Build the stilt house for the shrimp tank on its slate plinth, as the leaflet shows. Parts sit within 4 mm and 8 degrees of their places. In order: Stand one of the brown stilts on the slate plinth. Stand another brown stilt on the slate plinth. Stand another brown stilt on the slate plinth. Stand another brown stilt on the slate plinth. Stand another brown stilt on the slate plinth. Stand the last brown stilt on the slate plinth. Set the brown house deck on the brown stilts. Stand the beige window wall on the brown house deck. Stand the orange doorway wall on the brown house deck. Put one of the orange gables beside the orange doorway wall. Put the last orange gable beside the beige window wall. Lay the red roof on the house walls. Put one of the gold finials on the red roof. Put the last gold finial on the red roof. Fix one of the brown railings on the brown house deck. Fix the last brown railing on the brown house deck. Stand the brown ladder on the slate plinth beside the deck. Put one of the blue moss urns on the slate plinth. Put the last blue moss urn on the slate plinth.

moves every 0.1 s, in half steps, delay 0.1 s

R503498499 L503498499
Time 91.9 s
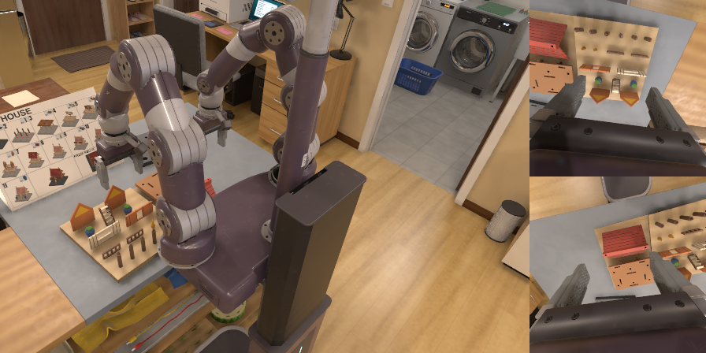C538 R473682510499600500432500427094e516575487 L417684469500600499432500426094e450579432

R508502506 L504496491
R518506518 L506494478
R536512537502504501500 L511488459
R554518559503512504500 L517482435
R567522574508518502500 L522480420
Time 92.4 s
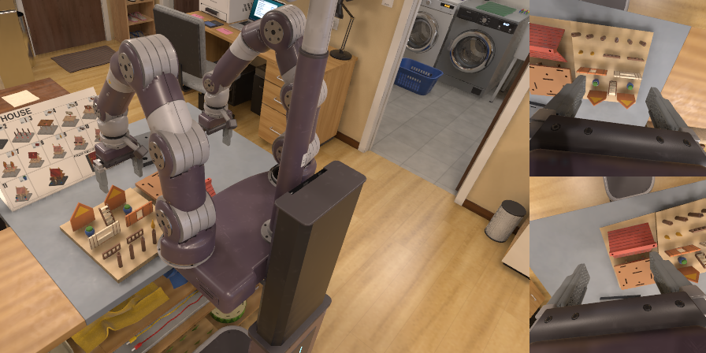C538 R480685519498600500429499430094e517575490 L419682461500600500432500426094e454576425

R572522581517522497500 L524480416
R574524582520526496500 L520484430
R572524581519526498500 L513488453
R578524579517528497500 L508494475
R581524576517528497500 L502498490
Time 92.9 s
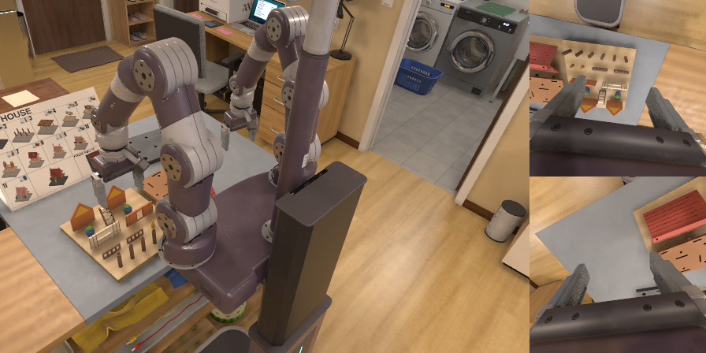C538 R500692540501599514415508449094e520578499 L424679446500600500432500426094e462573414

R584524571519528498500 L501500498500500500500
R589524564519528498500
R592524557518528500500
R597522553519530498500
R599522547519530498500
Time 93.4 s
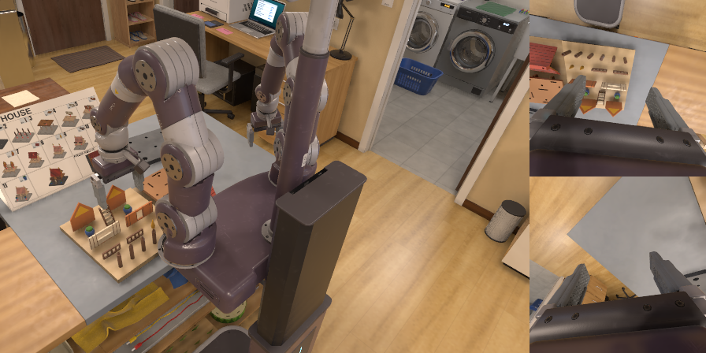C538 R521699556506596526405514472094e526582507 L424679446501600500432500426094e462573414

R600524545519530498500
R600524541519530498500 L501498498
R603524540519532498500
R601524539519532498500
R601524539520530496500
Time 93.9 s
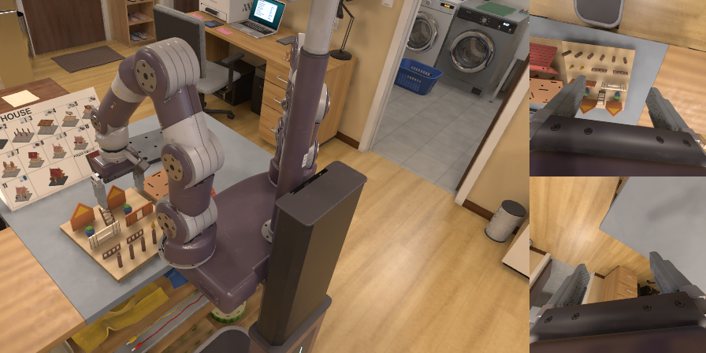C538 R549707567515591537401516502094e536595507 L424679446500600500432500426094e462573414

R603524540520530496500
R604522538519532498500e529558509 Le499500502
R602522537519532498500e532556517 Le500498500
R602524537519532498500e532560517 Le500498500
R602524537519532498500e533562518 Le500498500
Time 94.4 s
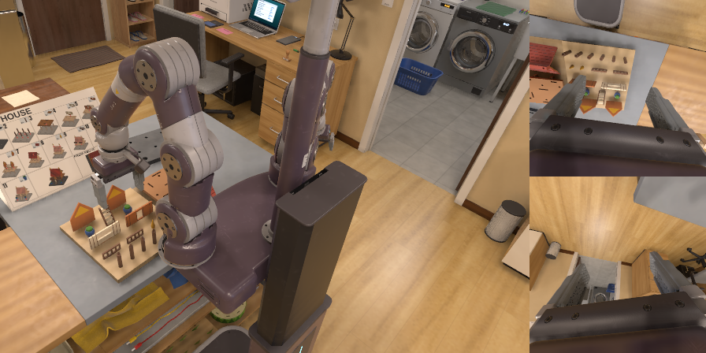C538 R577714578528585545406514532094e545611509 L424679446500600500432500426094e462572414

R602524537519532498500e535562523 Le500498500
R602524537519530498500e536562526 Le500498500
R602522537519530498500e539562530 Le500498500
R602522537519532498500e539562530 Le500498500
R602522537519532498500
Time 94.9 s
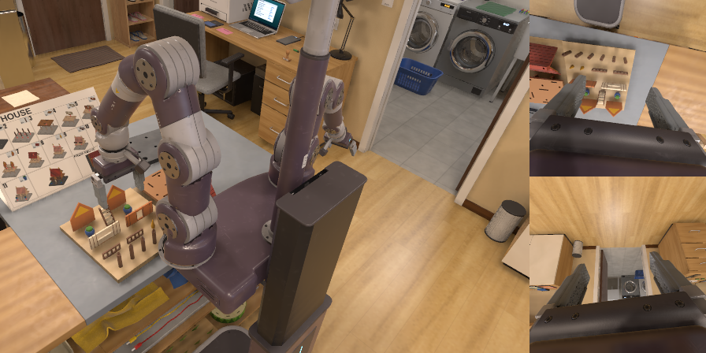C538 R607723589544576548421507561094e558630519 L424679446500600500432500426094e462572414

R600524536517528497500
R596522535514524498500
R580518527512518499500
R555510519
R531502510
